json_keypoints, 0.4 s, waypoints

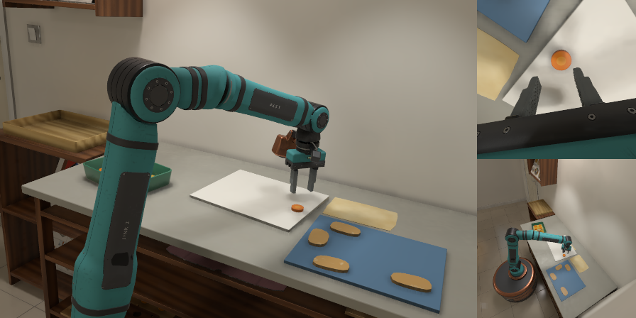R 652 -292 82, 0 0 -100, -71 71 0, 50. Camera -574 -574 600, 87 35 -33, 40 -92 7
{"arm": {"points": [651.2, -292.5, 201.9, 676.4, -316.9, 82.0, 627.0, -267.6, 81.9]}}

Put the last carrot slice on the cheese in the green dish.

{"arm": {"points": [641.5, -287.5, 144.7, 665.4, -312.8, 24.6, 616.1, -263.5, 24.7]}}
